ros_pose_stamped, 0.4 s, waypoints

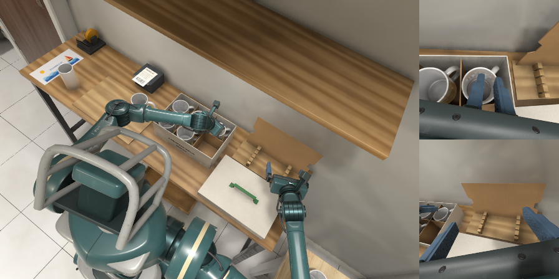R 455 -376 298, 85 22 -47, 25 -97 0, 110. L 603 -64 158, 64 -23 -74, -35 -94 0, 17. Base. Camera -58 -225 1149, 49 14 -86, 45 -89 11
right_pose: {position: {x: 0.4554, y: -0.3763, z: 0.2978}, orientation: {x: -0.851, y: -0.108, z: -0.509, w: 0.067}}
right_gripper: {position: 0.1100}
left_pose: {position: {x: 0.6029, y: -0.0636, z: 0.1585}, orientation: {x: 0.917, y: -0.164, z: 0.358, w: 0.063}}
left_gripper: {position: 0.0170}
base: {forward: 0.0000, left: 0.0000, turn_left: 0.000}

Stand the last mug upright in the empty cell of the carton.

right_pose: {position: {x: 0.4553, y: -0.3755, z: 0.2980}, orientation: {x: -0.851, y: -0.108, z: -0.509, w: 0.066}}
left_pose: {position: {x: 0.5695, y: 0.0920, z: 0.1886}, orientation: {x: 0.902, y: -0.233, z: 0.352, w: 0.091}}
base: {forward: 0.0000, left: 0.0001, turn_left: 0.000}
